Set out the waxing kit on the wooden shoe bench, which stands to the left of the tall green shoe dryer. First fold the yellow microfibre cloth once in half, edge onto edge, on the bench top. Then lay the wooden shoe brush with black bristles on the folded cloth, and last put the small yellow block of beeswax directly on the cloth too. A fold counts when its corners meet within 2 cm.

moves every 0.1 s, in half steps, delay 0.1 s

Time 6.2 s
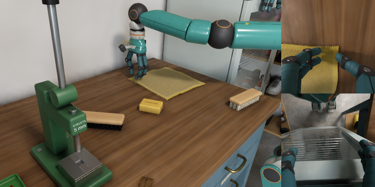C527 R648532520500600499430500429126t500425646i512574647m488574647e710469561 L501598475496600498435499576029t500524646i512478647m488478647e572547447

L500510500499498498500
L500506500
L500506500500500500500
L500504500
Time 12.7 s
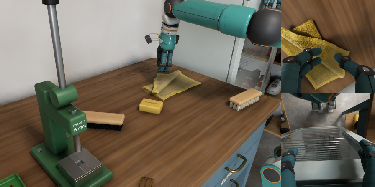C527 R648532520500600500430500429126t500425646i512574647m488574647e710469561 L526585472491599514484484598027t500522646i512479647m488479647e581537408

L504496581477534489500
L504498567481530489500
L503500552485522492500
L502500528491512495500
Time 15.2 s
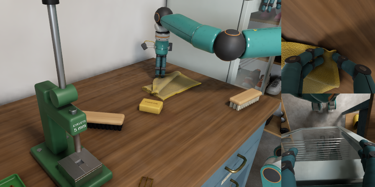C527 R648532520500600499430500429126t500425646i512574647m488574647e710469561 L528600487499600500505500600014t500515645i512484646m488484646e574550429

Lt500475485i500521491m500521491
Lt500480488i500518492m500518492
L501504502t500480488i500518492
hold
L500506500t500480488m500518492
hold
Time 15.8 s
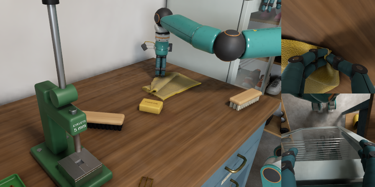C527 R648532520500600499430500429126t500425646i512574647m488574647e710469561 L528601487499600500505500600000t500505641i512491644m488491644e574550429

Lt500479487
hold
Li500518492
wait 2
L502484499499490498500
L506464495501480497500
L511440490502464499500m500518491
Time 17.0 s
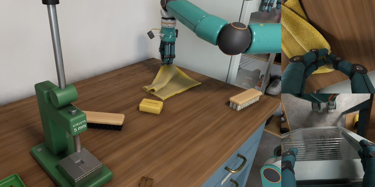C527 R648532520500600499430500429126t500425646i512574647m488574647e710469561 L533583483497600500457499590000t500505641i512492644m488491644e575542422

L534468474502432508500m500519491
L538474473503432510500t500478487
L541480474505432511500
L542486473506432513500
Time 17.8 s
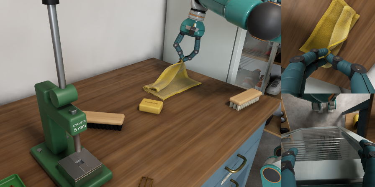C527 R648532520500600499430500429126t500425646i512574647m488574647e710469561 L551577470477597497404478514000t500504642i512492644m488491644e588523401

L547522468514438520500
L540534472514446520500
L533542477514456520500
L523546484511466517500
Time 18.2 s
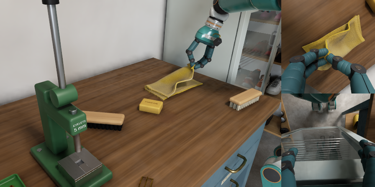C527 R648532520500600499430500429126t500425646i512574647m488574647e710469561 L559583464464593496410464475000t500504642i512493644m488491644e598508397

L515540490507476514500
L508524494503486507500i500518491
L503508496
hold
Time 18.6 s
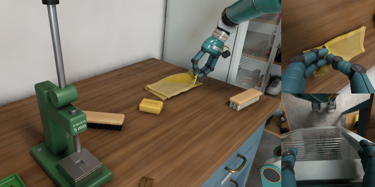C527 R648532520500600499430500429126t500425646i512574647m488574647e710469561 L562589463458591494416459463000t500504642i512493644m488491644e598508398

hold
L499512507500498500500
L498524514497496499500
L498530519496494500500
L501528520496494500500
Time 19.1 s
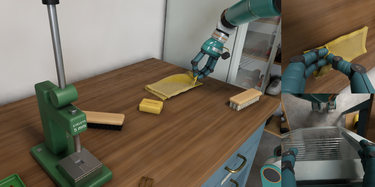C527 R648532520500600499430500429126t500425646i512574647m488574647e710469561 L561592465459591492417459462000t500504642i512493644m488491644e591518399

L504524518496496500500
L505516515497496499500
L504508509
hold
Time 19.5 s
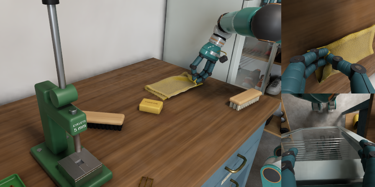C527 R648532520500600499430500429126t500425646i512574647m488574647e710469561 L562596468460591489418459460000t500504642i512493644m488491644e586529402

hold
hold
L505502506498500501500
L510504511497500504500
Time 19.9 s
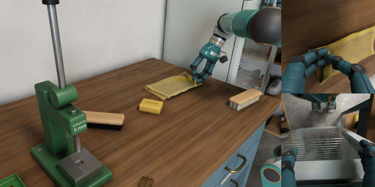C527 R648532520500600499430500429126t500425646i512574647m488574647e710469561 L563597469460591488418458461000t500504642i512493644m488491644e585531402

L511504513497500504500
L510500511m500520491
L505500506498500501500t500486492i500512494m500514494
Lt500502500i500500499m500502500
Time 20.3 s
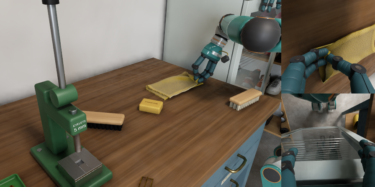C527 R648532520500600499430500429126t500425646i512574647m488574647e710469561 L565597471458590487419456461000t500504642i512493644m488491645e583536405

Lt500513503i500491502m500493502
Lt500515504i500490502m500491502
Lt500514504i500490502m500491502
Lt500506502i500495501m500495501
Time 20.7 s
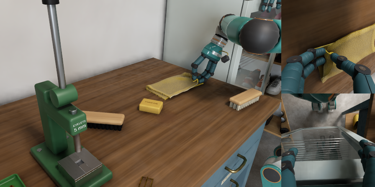C527 R648532520500600499430500429126t500425646i512574647m488574647e710469561 L565597471458590487419456461017t500518645i512484646m488484647e583536405

Lt500501500i500499500m500499500
L502496499t500503499i500496500m500496499
L506476499502498499500t500504500m500495500
L506456495503498496500t500504500i500496500
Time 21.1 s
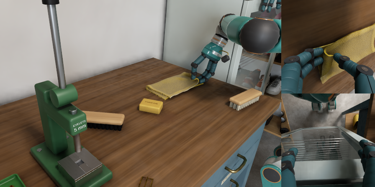C527 R648532520500600499430500429126t500425646i512574647m488574647e710469561 L565595471458590487419457461025t500522645i512480646m488480646e583535405

L483450475506492488500
L455454453512486479500t500499500i500501500m500501500
L428470439516482472500t500499500i500501500m500501500e574374469
L410484435516480474500
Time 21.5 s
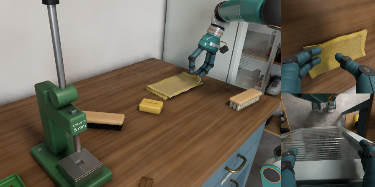C527 R648532520500600499430500429126t500425646i512574647m488574647e710469561 L557586462472595490418470451027t500523646i512479646m488478647e594513398

L406496434516480474500
L410500435514482473500
L426500443511484477500
L436500451506486481500
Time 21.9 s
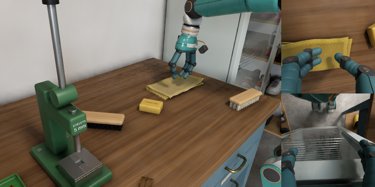C527 R648532520500600499430500429126t500425646i512574647m488574647e710469561 L539586448491600498423491437027t500522646i512479646m488479647e595512398

L448500461504488485500
L459502471503492488500
L479500484502496495500
hold
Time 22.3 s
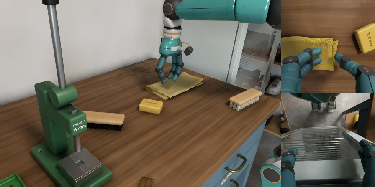C527 R647532520500600499430500429126t500425646i512574647m488574647e710469561 L530586442500600500426500432027t500522646i512479646m488479647e591519399

hold
hold
L501506502502498499500t500504500i500496500m500496500
L505530502505498496500t500505500i500495500m500495500
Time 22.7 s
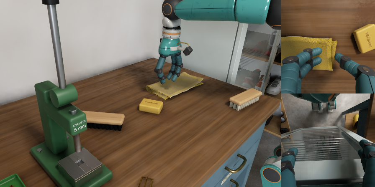C527 R648532520500600499430500429126t500425646i512574647m488574647e710469561 L531586442500600500427500432028t500523646i512478646m488478647e591519399

L511556504509496491500i500495500
L511564504507496492500
L503556501504498494500
L500532500503500496500
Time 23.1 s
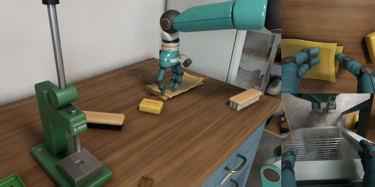C527 R648532520500600499430500429126t500425646i512574647m488574647e710469561 L532598443505600505428507431036t500527646i512474646m488474647e590522399

L500514500
hold
Lt500501500
L500502500
hold
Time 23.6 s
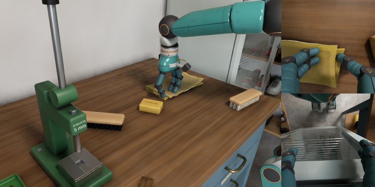C527 R648532520500600499430500429126t500425646i512574647m488574647e710469561 L532599443506600505428508431037t500527645i512474646m488474647e589523399

hold
L503502501t500497499i500503499m500503499
L504502503t500488497i500509498m500510498
L504500505t500477492i500517495m500518495
L504500505t500470487i500523492m500524492
L504500503t500476488i500521492m500521492
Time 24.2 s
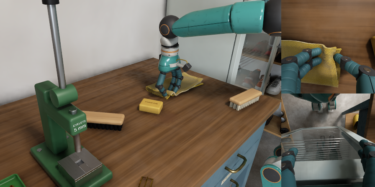C527 R648532520500600499430500429126t500425646i512574647m488574647e710469561 L533599443506600505428508431010t500512641i512485643m488485644e589523399

L504500503t500485494i500514496m500515495
L504500505t500487495m500513496
L504500505t500488495i500512496m500512496
Lt500490496i500510497m500510496
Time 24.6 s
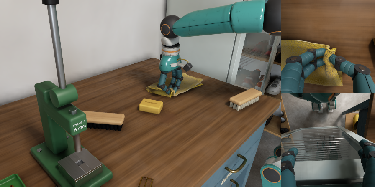C527 R648532520500600499430500429126t500425646i512574647m488574647e710469561 L534599444506600505428508431002t500508641i512488644m488489644e590522399

L501502502t500494498i500507498m500507498
Lt500498500i500504499m500504499
Lt500500501i500502500m500503500
Lt500501501i500501500m500501500
L499500498t500502501i500501500
L495500494t500505502i500498501m500497501
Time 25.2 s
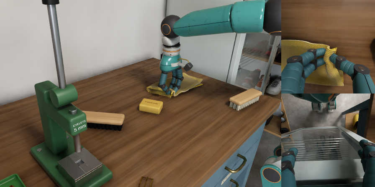C527 R648532520500600499430500429126t500425646i512574647m488574647e710469561 L534599444506600506428508431006t500511643i512488645m488488645e590522399

L491500491t500510502i500492501m500491501
L491500491t500511502i500491501m500490501
L492500493t500512502i500489501m500489501
L495502494t500507501i500490501m500490501
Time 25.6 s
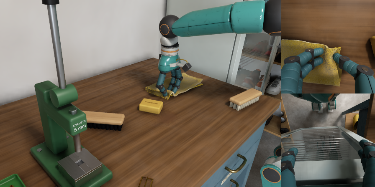C527 R648532520500600499430500429126t500425646i512574647m488574647e710469561 L532599442506600506428508431025t500522645i512480646m488479646e589523399

L496502495t500507500i500490500m500490500
L496502495t500506500i500492500m500492500
hold
Lt500505501
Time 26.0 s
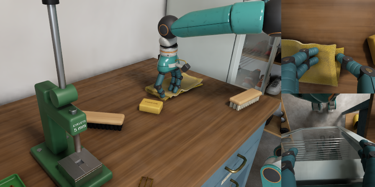C527 R648532520500600499430500429126t500425646i512574647m488574647e710469561 L532599442506600506428508431040t500527645i512470646m488470646e589523399

L500500500497500504500t500498500i500502500m500502500
L500498500495500507500t500490498i500508499m500509499
L500498500495500507500t500483495i500514497m500515497
Lt500482494i500515496m500515496
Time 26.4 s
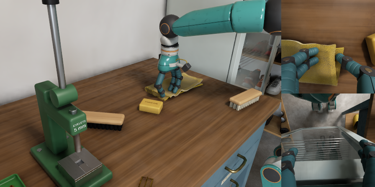C527 R648532520500600499430500429126t500425646i512574647m488574647e710469561 L532599442502600503428503431025t500519643i512476645m488477646e590522399

Lt500491497i500509498m500509498
Lt500499501i500503500m500503500
Lt500504503i500499502m500499502
Lt500504503i500498502m500498502
Lt500504503
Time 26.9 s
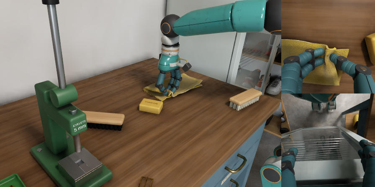C527 R648532520500600499430500429126t500425646i512574647m488574647e710469561 L532599442502600502428503431014t500514643i512483645m488483645e590522399

hold
Li500499501m500499501
hold
Lt500494498i500505499m500505499
L503502501t500483492i500513495m500513495
L504502503t500473485i500521491m500521490
L504500503t500476486i500520491m500520491
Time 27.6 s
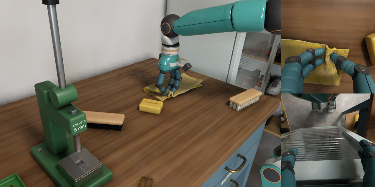C527 R648532520500600499430500429126t500425646i512574647m488574647e710469561 L532599442502600502428503431001t500507641i512489643m488489644e590522399

L504500505
hold
L502500504t500480488m500518492
Li500518492
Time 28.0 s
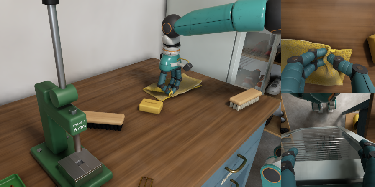C527 R648532520500600499430500429126t500425646i512574647m488574647e710469561 L533599442502600502428503431000t500505641i512490643m488490644e590521399

hold
hold
L499494498507500492500
L496486497514502484500
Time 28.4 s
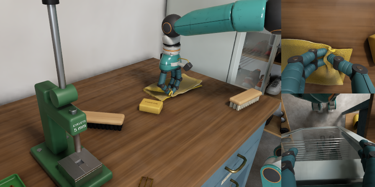C527 R648532520500600499430500429126t500425646i512574647m488574647e710469561 L533598443504600504428506431000t500506641i512490644m488491644e590522399

L488486494519502480500i500518492
L482490491520500477500
L480498487523500478500t500479487
L480502487520500481500m500519491
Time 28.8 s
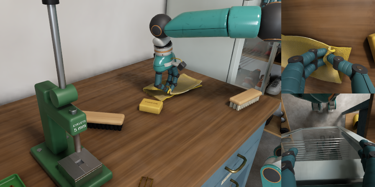C527 R648532520500600499430500429126t500425646i512574647m488574647e710469561 L530596441520596519431527433000t500505641i512490644m488490644e586529401

L489502492512500488500i500519491
hold
L500500500
hold
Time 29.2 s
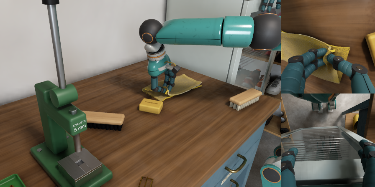C527 R648532520500600499430500429126t500425646i512574647m488574647e710469561 L529596440525594524433535435000t500505641i512490644m488490644e584533402

hold
L495500498502500499500
L491500495505500497500t500480488
L492500497t500487493i500513494m500513494
Lt500501501i500502500m500502500
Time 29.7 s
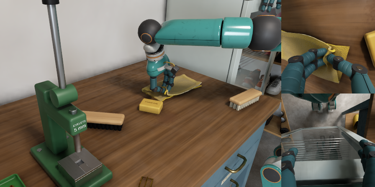C527 R648532520500600499430500429126t500425646i512574647m488574647e710469561 L528596440526593526433537435000t500505641i512490644m488490644e583535403

L500500500t500512504i500494502m500494502
Lt500514504i500492502m500492502
Lt500514504i500492502m500492502
Lt500506502i500496501m500495501
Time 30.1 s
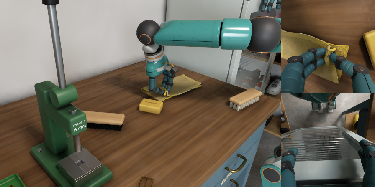C527 R648532520500600499430500429126t500425646i512574647m488574647e710469561 L527596440526593526433537436014t500516645i512485646m488485646e583535403

Lt500501500i500499500m500499500
L499496498t500503500i500496500m500496500
L494474492t500504500i500495500m500495500
L487448486t500504500m500496500
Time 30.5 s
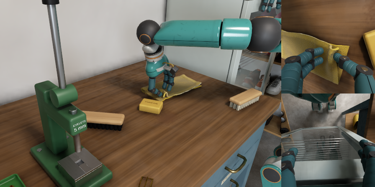C527 R648532520500600499430500429126t500425646i512574647m488574647e710469561 L527596439526593526433537435023t500521646i512481647m488481647e583535404

L486428485492498506500
L489424486486496511500t500503500i500497500m500497500
L492436484483494515500t500511500i500489500m500489500
L493458481483492515500t500511500i500489500m500488500
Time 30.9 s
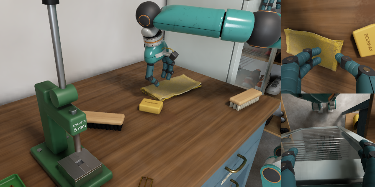C527 R648532520500600499430500429126t500425646i512574647m488574647e710469561 L524581436520596520432528432031t500525646i512476647m488477647e584529404

L496478487
hold
hold
hold
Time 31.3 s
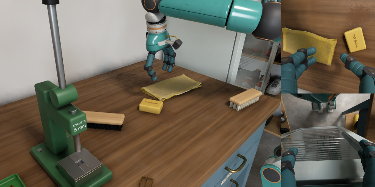C527 R648532520500600499430500429126t500425646i512574647m488574647e710469561 L523577434514598515433521429052t500535646i512466647m488466647e586527403

L490502489500516509500t500504500i500496500m500497500
L479504479502534517500t500509500i500491500m500492500
L471504472502546523500
L465506468502554528500
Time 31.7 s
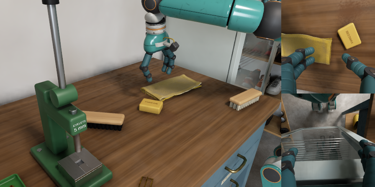C527 R648532520500600499430500429126t500425646i512574647m488574647e710469561 L519577430507599513418514445065t500542646i512460647m488460647e586526402

L461506466501558530500
L461504466497560530500
L461504466495560531500
L462506463492560530500
